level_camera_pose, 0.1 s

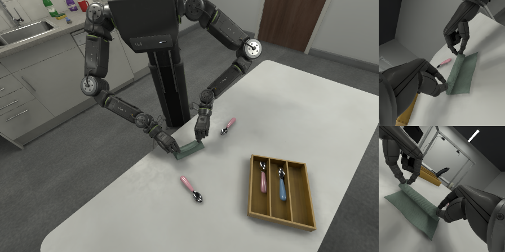R -117 671 424, 42 87 -26, 59 -48 -65, 0, tips 12 35 103, 14 47 105, 6 38 53, -8 36 47, -18 35 43. L -17 671 477, -5 92 -39, 27 39 88, 0, tips 13 -35 103, 14 -47 104, 6 -38 53, -8 -36 47, -18 -35 43. Camera 714, -7 76 64, 100 10 0
R471668356542587474559452435000t500500500i500500500m500500500r500500500l500500500 L496668369495592461527539588000t500500500i500500500m500500500r500500500l500500500

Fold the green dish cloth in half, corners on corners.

R471668357542587473559452435000t503514494i503483492 L495668370495592461527539588000t502487494i503515493
